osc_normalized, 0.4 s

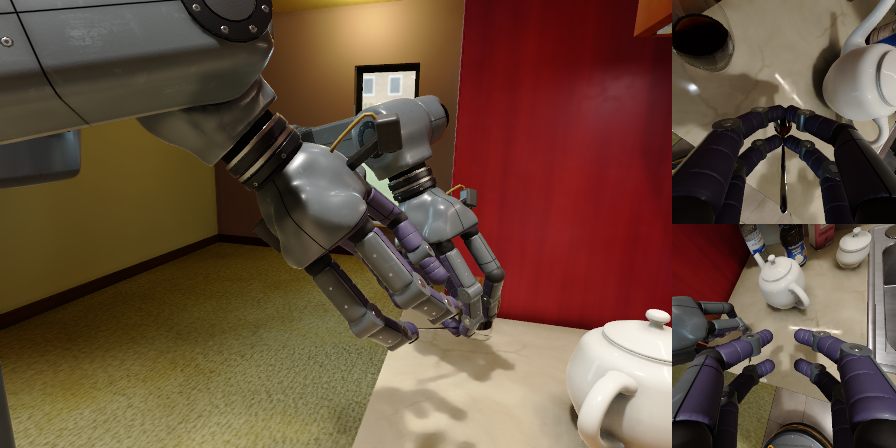R 619 -223 171, 70 16 -69, -6 -96 -28, 26, tips 22 -23 176, 22 23 176, -22 23 176, -22 -23 176. L 725 -79 88, 42 -15 -89, 39 -86 33, 0, tips 22 9 176, 22 -7 176, -22 -11 177, -22 9 176. Camera 536 -567 314, 2 98 -21, 100 -2 1

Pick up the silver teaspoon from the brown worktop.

[0.000, 0.000, 0.000, 0.000, 0.000, 0.000, 0.65, 0.000, 0.000, 0.000, 0.000, 0.000, 0.000, 0.000, 0.000, 0.000, 0.000, 0.000, 0.000, -0.040, -0.151, 0.022, -0.329, 0.189, 0.229, 0.99, 0.000, 0.000, 0.000, 0.000, 0.000, 0.000, 0.000, 0.000, 0.000, 0.000, 0.000, 0.000]
